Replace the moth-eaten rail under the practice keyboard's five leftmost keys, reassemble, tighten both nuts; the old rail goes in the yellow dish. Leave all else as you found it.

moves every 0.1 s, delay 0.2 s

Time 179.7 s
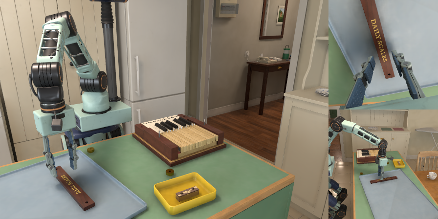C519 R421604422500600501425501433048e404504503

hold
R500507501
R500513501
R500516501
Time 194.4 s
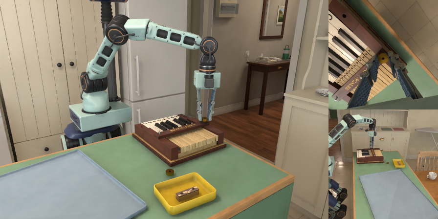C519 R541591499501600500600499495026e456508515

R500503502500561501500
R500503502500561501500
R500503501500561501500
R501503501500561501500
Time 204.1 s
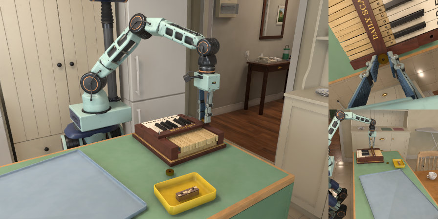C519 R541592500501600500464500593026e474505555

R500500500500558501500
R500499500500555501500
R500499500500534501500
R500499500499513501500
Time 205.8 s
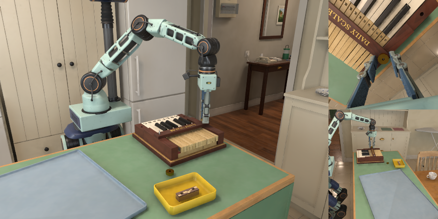C519 R541593500500600500488500599038e476507557

R499501500501442500500
R500500500501442500500
R500500500500443499500
R500500500500442499500
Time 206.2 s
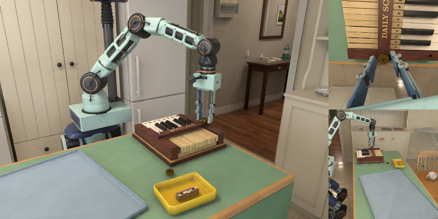C519 R542592500500600500417500555038e473505552

R500500501500442500500e495497492
R500500500501442500500
R500500500501442500500
R499500499500442500500
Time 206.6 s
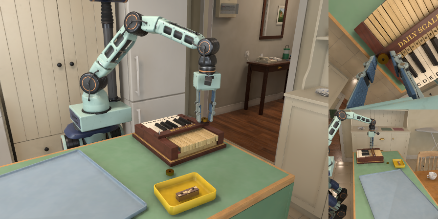C519 R542592500500600500404500472038e470503548

R500500500500442500500
R500500501500442500500
R500500500501443499500
R500500500501441499500
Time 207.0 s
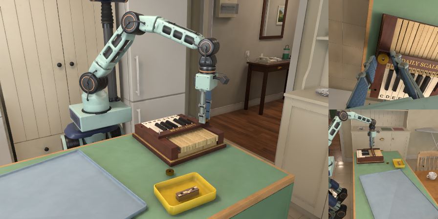C519 R541592499500600500469499405038e467502542

R500500499500441500500e497500492
R500500500500442500500
R500500501500441500500
R500501500500442500500
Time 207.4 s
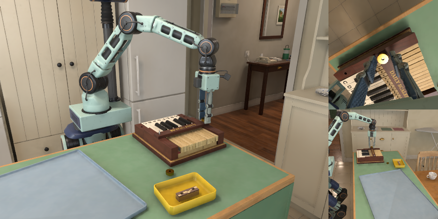C519 R541592499500600500543500410038e465502539

R500500500501442500500
R500500500501442500500
R500500499501442499500
R500500500500442499500
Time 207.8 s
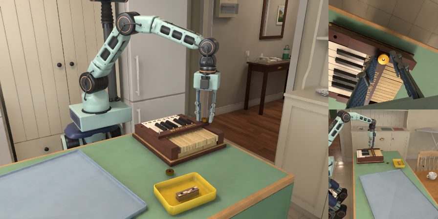C519 R541592499500600500599500485038e463502533

R500500500500441500500
R500500501500442500500e497502492
R500500500501442500500
R500500500501455500479
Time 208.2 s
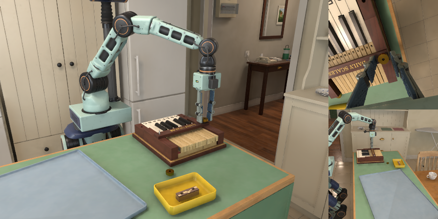C519 R542592499500600500581500558038e461503529

R500500499500478500500
R500500500
hold
R500500500500500500500
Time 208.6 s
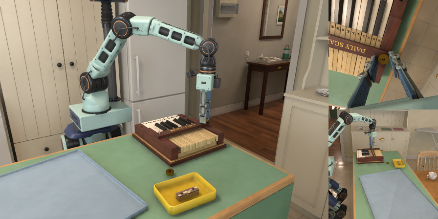C519 R542592499500600500542500591027e460504526

hold
hold
hold
R500500500500524500500
R499500500500549500500
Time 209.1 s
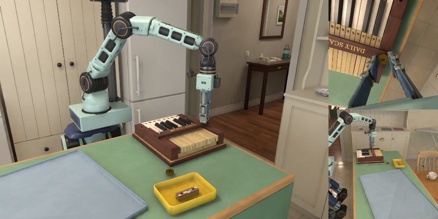C519 R542592499500600500542500591026e460504526

R500500500500558500500
R500500500499558500500
R500500500499559501500
R500500500500559501500
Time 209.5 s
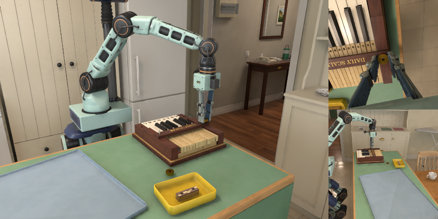C519 R542593499500600500584500554026e461503529

R500500500500559501500
R500500500499559501500e507498515
R500500500499559501500
R500500500499559501500
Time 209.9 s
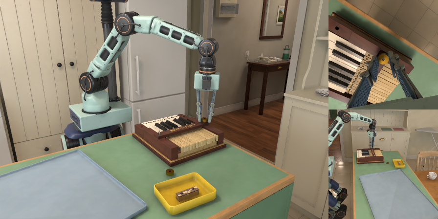C519 R541593499500600500592500460026e464502535

R500500500500558501500
R500500500500558501500
R500500500500558501500
R500500500500558500500
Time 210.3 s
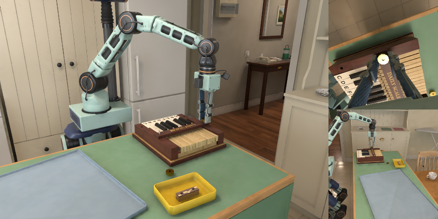C519 R542593499500600500528500404026e466502540

R500500500499558500500
R500500500499559501500
R500500500500559501500
R500500500500559501500e507503514
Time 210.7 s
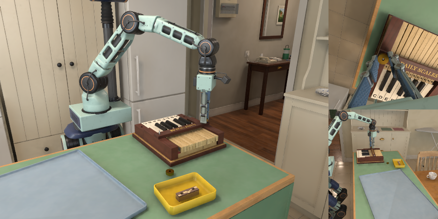C519 R542593499500600500454500411026e467502543

R500500500499559501500
R500500500499559501500
R500500500499559501500
R500500500499558501500
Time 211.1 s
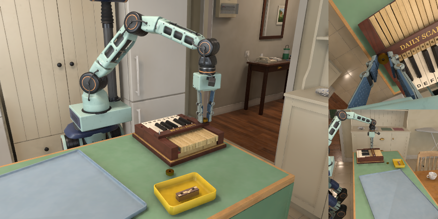C519 R542593499500600500402500478026e471503548

R500500500500558501500
R500500500500558501500
R500499500500558501500
R500499500500558501500e509508513
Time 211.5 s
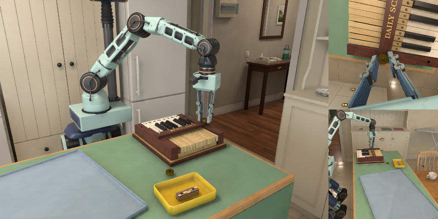C519 R542593500500600500421500561026e473504552

R500499500500559501500
R500499500500559501500
R500499500500559501500
R500499500500554501500
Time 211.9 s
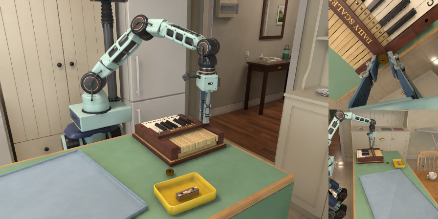C519 R542593500500600500496500600026e476507557

R500499500500535500500
hold
hold
hold
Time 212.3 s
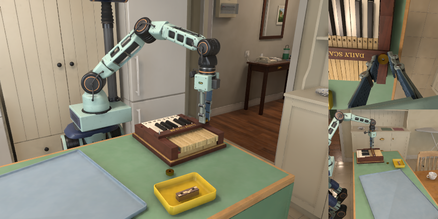C519 R541593500500600500563500578026e479510561

hold
hold
R500498500
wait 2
R500498500500498500511
R500498500500493500500
R500498501500473500500
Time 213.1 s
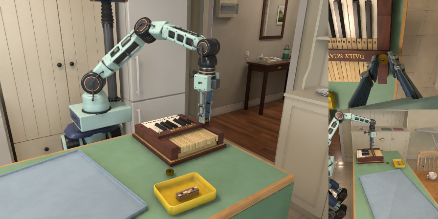C519 R541593500500600500563500577028e479510561

R499501500500453500500
R500501500500444500500
R500500500500442500500
R500500500500442500500e494495492
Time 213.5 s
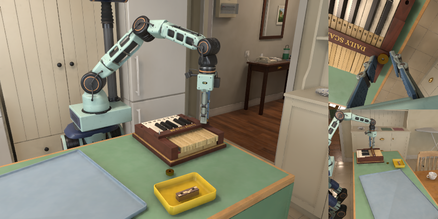C519 R541593500500600500520500598037e478508559

R500500500500442499500
R499500500501442499500
R499500500501442500500
R500500500500442500500
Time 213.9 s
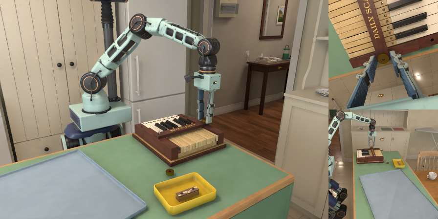C519 R542593500500600500439500579037e474505555

R501500500500442500500
R500500500500441500500
R500500499500441499500
R499500500501442499500e495498492
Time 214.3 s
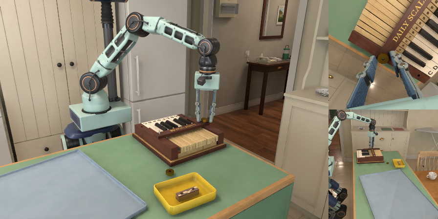C519 R542592500500600500400500505037e471503549

R500500500501442500500
R501500501500442500500
R500499500500441500500
R499499500500442500500
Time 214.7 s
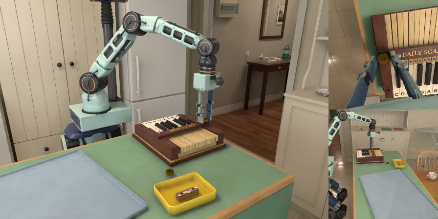C519 R542593500500600500432500426037e469503545

R500500500500443500500
R500500500501443500500
R500500500501442500500
R500500500501442500500
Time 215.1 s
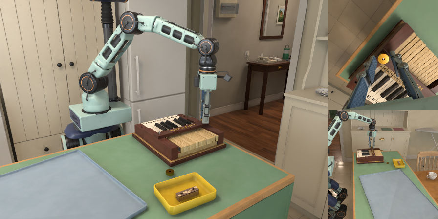C519 R541592500500600500512500401037e466502541

R500500500500441499500
R500500500500442499500
R500500500500442500500
R500500500501442500500e497501492
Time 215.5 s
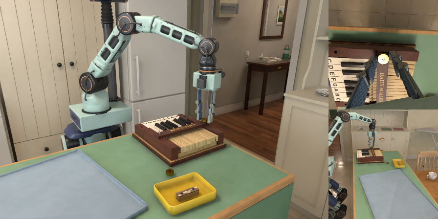C519 R541592499500600500584500445037e464502536

R500500500501441500500
R500500500500442500500
R500500500500442500500
R500500500501442500500
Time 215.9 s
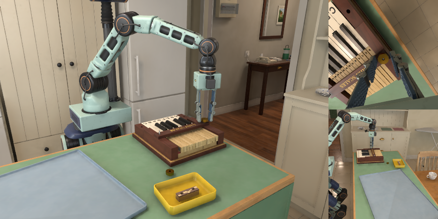C519 R542592499500600500596500528037e462502532

R500500500501446499479
R500500500500466499500
R500500500
hold
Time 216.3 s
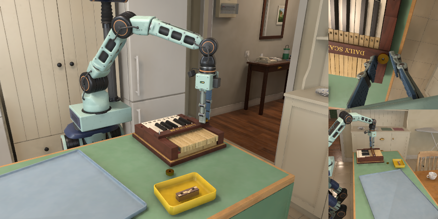C519 R542592499500600500546500589031e460503527

hold
hold
hold
hold
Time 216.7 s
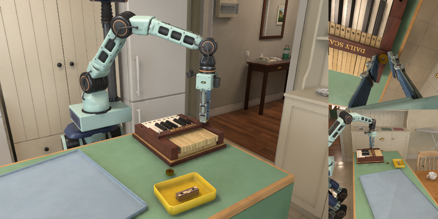C519 R541592499500600499543500590026e460503526

hold
hold
R500501500
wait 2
R500501500501524500500
R500501500500548500500
R500501500500557500500
R500501500500559501500
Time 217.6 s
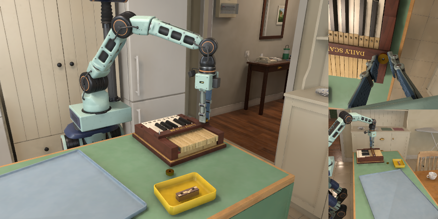C519 R541592499500600500571500571026e460503528

R500501500500559501500
R500501500499558501500
R500501500499559501500
R500501500500558501500e507500514
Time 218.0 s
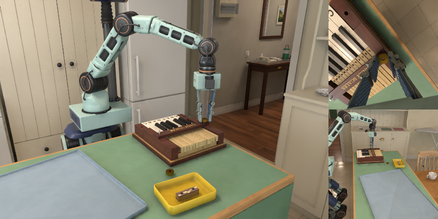C519 R541592499501600500600499502026e462502531

R500501500500558501500
R500501500500558501500
R500501500500558501500
R500501500500558501500
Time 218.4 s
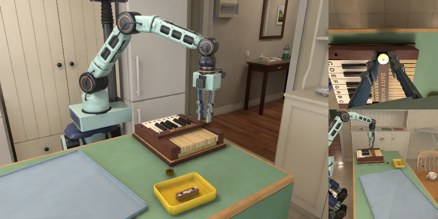C519 R542592499501600500557500418026e465502538

R500501500500559501500
R500501500500559501500
R500501500500559501500
R500501500499558501500
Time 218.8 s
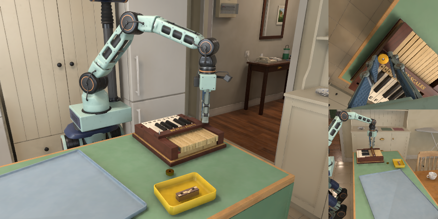C519 R542592499500600500485500401026e466502541

R500501500499559501500
R500501500499559500500e507502514
R500501500500558500500
R500501500500559501500
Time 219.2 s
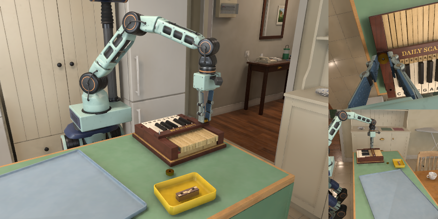C519 R542592499500600500415500448026e469503545

R500501500500558501500
R500501500499558501500
R500501500499559501500
R500501500500558501500
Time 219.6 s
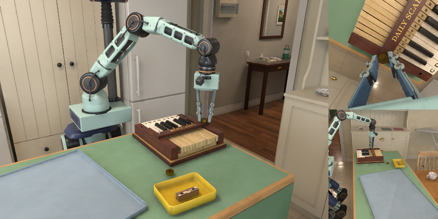C519 R542592499500600500405500532026e472504550

R500501500500558500500
R500501500500555501500e509506513
R500501500500535501500
hold
